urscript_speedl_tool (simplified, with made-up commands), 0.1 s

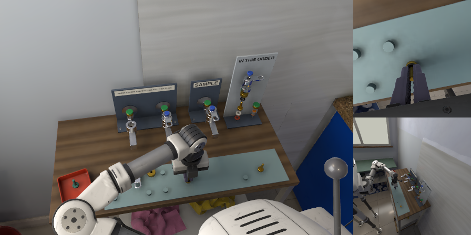R 65 893 489, 1 100 0, 98 -1 18, 6. Base. Camera 924, 2 76 64, 100 -3 0

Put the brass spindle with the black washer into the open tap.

speedl(in_tool([0.017, -0.022, -0.090, 0.00, 0.00, 0.00]), a=5)
rq_move(255)
set_base([0.000, 0.000, 0.00])
